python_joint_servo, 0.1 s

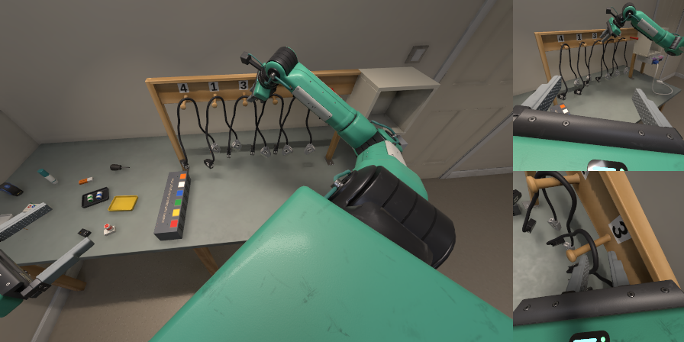R joints 16 65 7 111 -128 78 -23, 599 -558 443, 70 -13 -70, 39 -76 53, 30. L joints 15 18 -6 131 86 -69 139, 471 70 470, 24 -97 -7, -96 -22 -16, 110. Torso joints 774. Camera 107 -59 803, 45 -48 -75, -73 -68 0
right.servo_j([0.271, 1.126, 0.116, 1.931, -2.229, 1.369, -0.394])
right.gripper.move(0.030)
left.servo_j([0.267, 0.318, -0.106, 2.278, 1.499, -1.210, 2.427])
left.gripper.move(0.110)
torso.move(0.774)

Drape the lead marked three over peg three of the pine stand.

right.servo_j([0.256, 1.149, 0.156, 1.968, -2.200, 1.403, -0.375])
right.gripper.move(0.070)
left.servo_j([0.266, 0.318, -0.104, 2.279, 1.500, -1.210, 2.427])
